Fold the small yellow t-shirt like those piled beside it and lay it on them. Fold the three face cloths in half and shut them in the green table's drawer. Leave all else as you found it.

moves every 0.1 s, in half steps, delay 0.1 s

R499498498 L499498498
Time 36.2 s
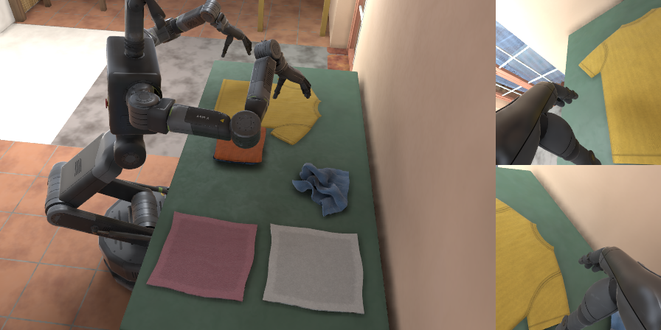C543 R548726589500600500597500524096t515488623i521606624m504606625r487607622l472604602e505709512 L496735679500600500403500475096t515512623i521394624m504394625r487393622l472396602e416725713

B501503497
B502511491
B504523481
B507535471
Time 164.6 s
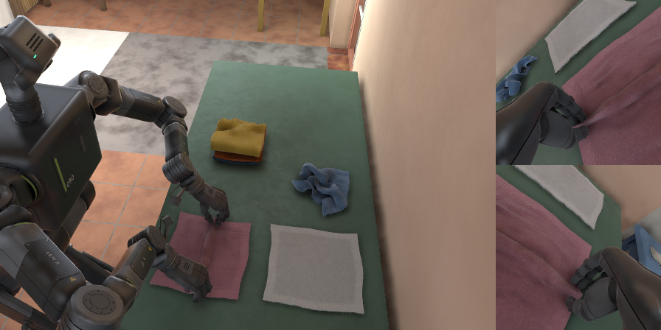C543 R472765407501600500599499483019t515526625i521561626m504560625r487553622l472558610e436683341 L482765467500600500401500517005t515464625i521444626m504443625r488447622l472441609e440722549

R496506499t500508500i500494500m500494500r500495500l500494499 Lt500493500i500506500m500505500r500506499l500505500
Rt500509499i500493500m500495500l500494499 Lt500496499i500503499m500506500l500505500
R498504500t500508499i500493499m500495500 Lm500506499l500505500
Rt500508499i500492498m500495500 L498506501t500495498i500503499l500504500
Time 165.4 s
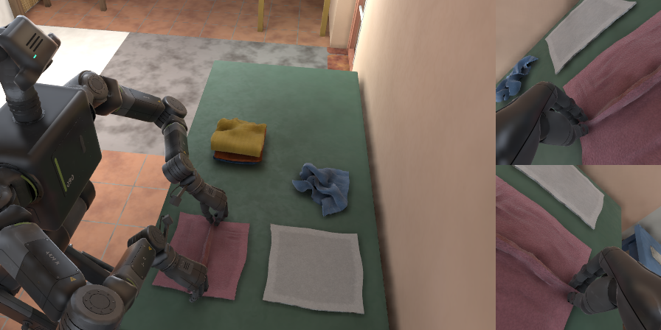C543 R472765407500600500599500483002t515533625i522551626m504551626r487547622l472549609e436682341 L482765467500600500401500517000t515461625i521447626m504448626r488453621l472451609e440722549

Rt506546476i497476488m501488493 Li497528485
R499504498t508549471i498474486m501487493 Lt506453470
R499506498 L498506500
Rm499487492
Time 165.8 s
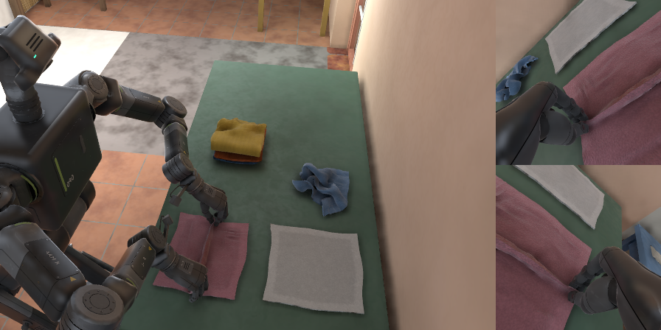C543 R472765407500600500599500483000t515536625i521551626m505550625r487547622l472549609e436683341 L482765467500600500401500517000t516460625i522447626m508448626r488453621l472451609e440722549

hold
R499504498
hold
hold
R498506500
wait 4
L498504500
hold
L498506500
R499504498
hold
hold
hold
R498506500
hold
hold
R500492498 L500490500
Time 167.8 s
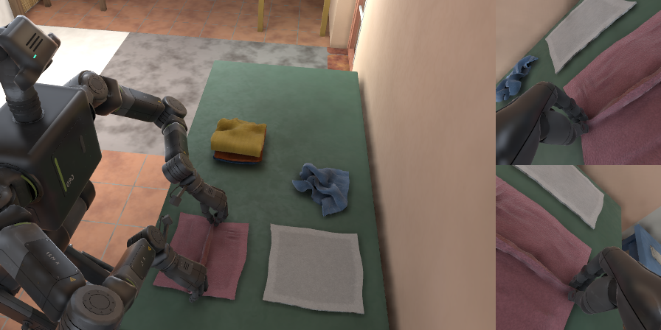C543 R472765407500600500599500483000t515536625i521551626m505550625r487547622l472549609e436683341 L482765467500600500401500517000t516460625i522447626m508448626r488453621l472451609e440722549

R503476497 L500476500
R505464497i497472485 L502464500
R504460499 L502462500
R502462499498498500500 L502460500500498500500
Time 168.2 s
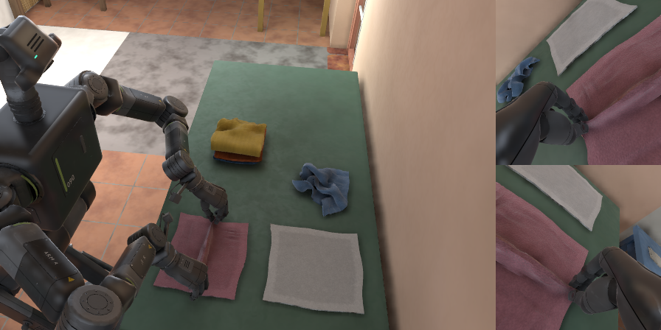C543 R473760407500600500599500483000t515536625i521551626m505550625r487547622l472549609e436679339 L482760467500600500401500517000t516460625i522447626m508448626r488453621l472451609e442720548

R502460499e499470496 L502460500
R511456499e499462494 L508456500
R517452498500498500500 L515452499
R519450497 L519450497500498500500
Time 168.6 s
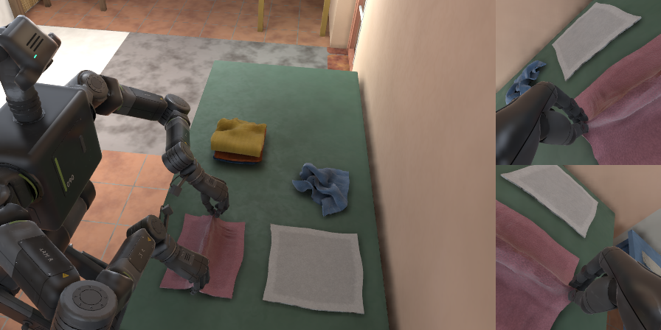C543 R474753407500600499599500484000t515536625i521551626m505550625r487547622l472549609e436675339 L483753467500600500401500516000t516460625i522447626m508448626r488453621l472451609e444719548

R519450497 L517450496
R521448497500498500500 L517450498
R523452497 L519452498500498500500
R532462496500498500500e497472497 L530462497
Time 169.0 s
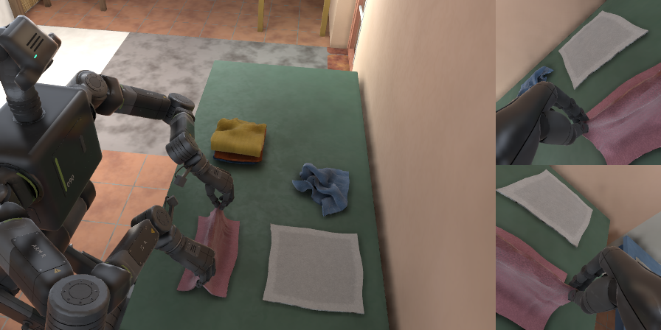C543 R478743406500600499599500485000t515536625i521551626m505550625r487547622l472549609e434668338 L487743466500600500401500515000t516460625i522447626m508448626r488453621l472451609e448715545

R541474494e501478504 L538474495e524480487
R547480493e506484510 L545480494
R547482495 L545482494
R547480495500498500500 L545480494500498500500
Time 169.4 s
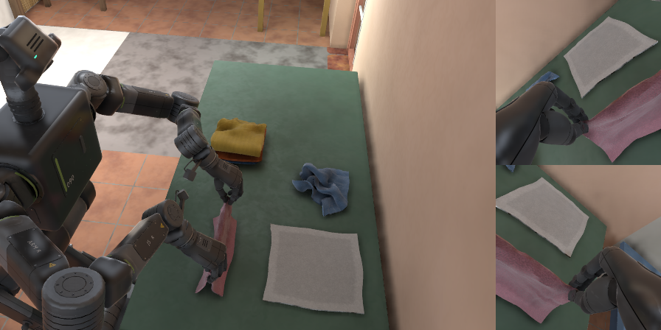C543 R487737405500600499599500486000t515536625i521551626m505550625r487547622l472549609e435663339 L496737465499600500401499514000t516460625i522447626m508448626r488453621l472451609e454710542

R545482493 L543482494
R547480493 L545480494
R547480493 L545480494
R547480495500498498500e509486513 L545480494
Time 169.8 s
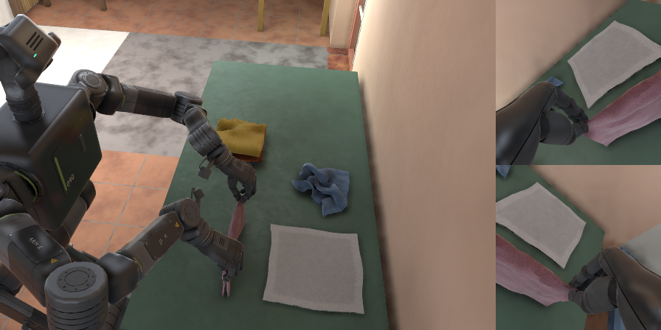C543 R496734404499600499599501486000t515536625i521551626m505550625r487547622l472549609e436662340 L504734464499600500401499514000t516460625i522447626m508448626r488453621l472451609e456709539

R543482494e509490513 L540482495500498498500
R528488496 L525488498
hold
hold
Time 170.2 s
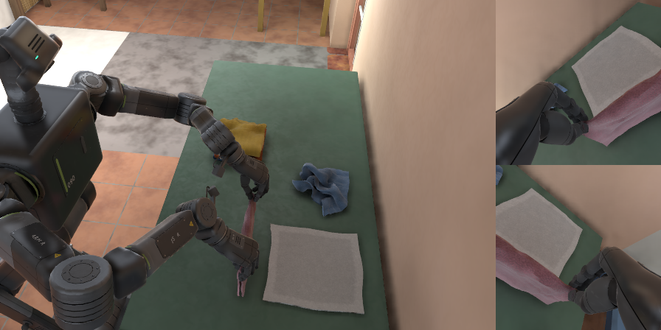C543 R505731403500600500599500487000t515536625i521551626m505550625r487547622l472549609e438661342 L512731463499600500401499513000t516460625i522447626m508448626r488453621l472451609e460707536

hold
hold
hold
hold
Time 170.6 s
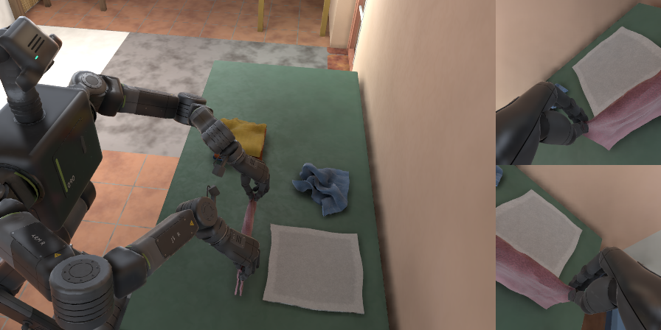C543 R505731403500600500599500487000t515536625i521551626m505550625r487547622l472549609e438661342 L512731463500600500401500513000t516460625i522447626m508448626r488453621l472451609e460707536

R499498498 L500498502
L500498502
R498498500
hold
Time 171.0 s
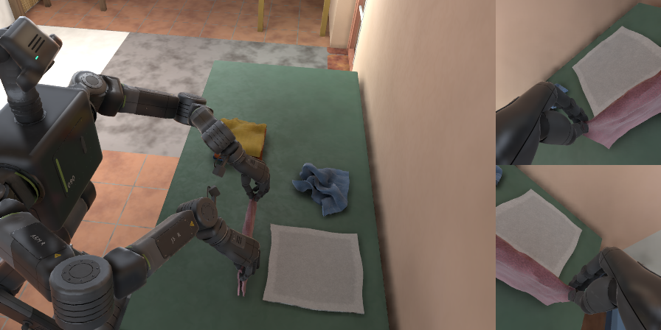C543 R505731403500600500599500487000t515536625i521551626m505550625r487547622l472549609e438661342 L512731463500600500401500513000t516460625i522447626m508447626r488453621l472451609e460707536

hold
hold
hold
hold
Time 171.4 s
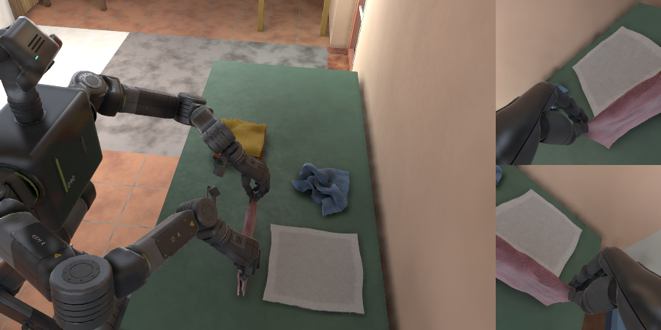C543 R505731403500600500599500487000t515536625i521551626m505550625r487547622l472549609e438661342 L513731463500600500401500513000t516460625i522447626m508447626r488453621l472451609e460707536

R498500500 L498500501
R494510501 L496510501
R492522500 L492522500
R489530501 L490528500
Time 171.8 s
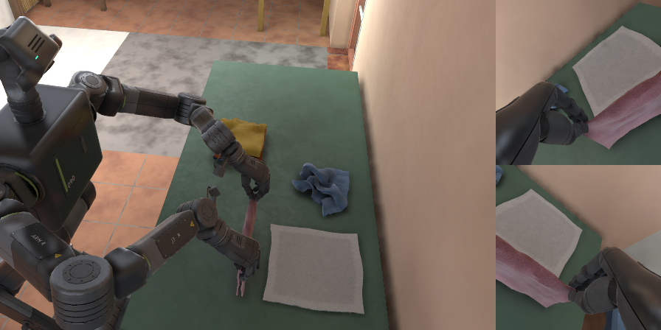C543 R505732403500600500599500487000t515536625i521551626m505550625r487547622l472549609e438661342 L512732463500600500401500513000t516460625i522447626m508447626r488453621l472451609e459708536

R489528501 L487528501
R481520503 L481520503499500498500
R472508504500500498500 L472508504
R466504504501500496500 L466502504499500496500
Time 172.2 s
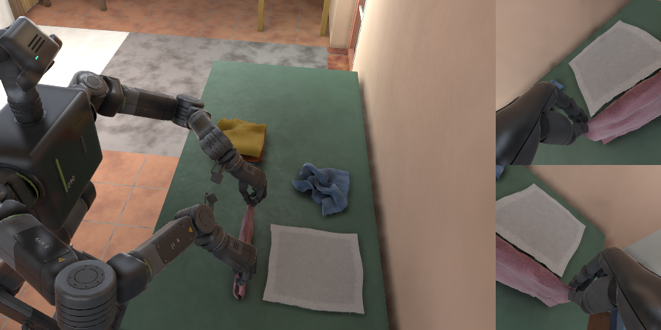C543 R502738403500600500599500487000t515536625i521551626m505550625r487547622l472549609e437665341 L509738463501600500401501513000t516460625i522447626m508447626r488453621l472451609e456711538

R466502504499500496500e494500492 L466502504
R468504503499500496500e493498494 L468504504501500496500e488502514
R468502504 L468504504e488500514
R468502504500500498500 L468502504499500496500
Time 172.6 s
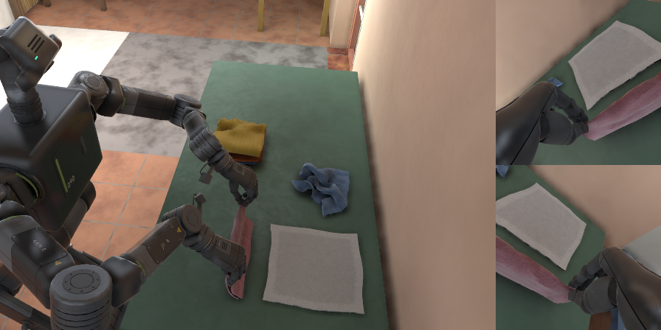C543 R496739404503600500599497487000t515536625i521551626m505550625r487547622l472549609e436665340 L503739464503600500401503513000t516460625i522447626m508447626r488453621l472451609e454712541

R466504504499500496500 L466504504
R464510504499500496500 L466508504499500496500
R462514503499500494500 L464514504499500494500
R462518505499500494500 L462518505499500494500
